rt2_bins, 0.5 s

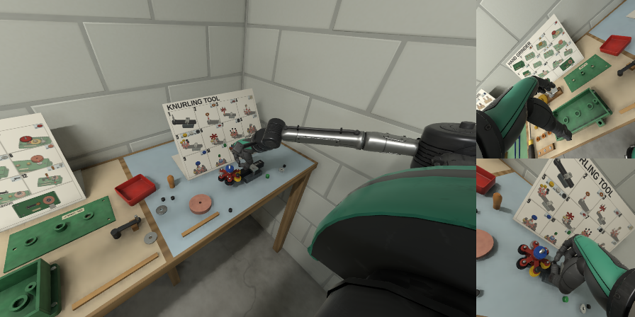R 490 -387 947, 7 0 -100, 100 -6 7, 2, tips 17 34 106, 18 56 108, 6 45 62, -10 43 56, -22 42 50. L 440 264 1102, 0 0 -100, -100 0 0, 96, tips 15 12 123, 21 -106 124, 4 -106 125, -13 -107 122, -28 -104 102. Base. Head -38 34. Camera 102 -54 1368, 61 -50 -61, -61 -79 4

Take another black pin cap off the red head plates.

0 75 116 95 128 127 119 255 128 125 129 128 130 129 128 128 129 128 127 129 129 128 129 128 128 128 128 128 128 0 128 128 128 128 128 128 128 128 128 128 128 128 128 128 128 128 128 128 128 128
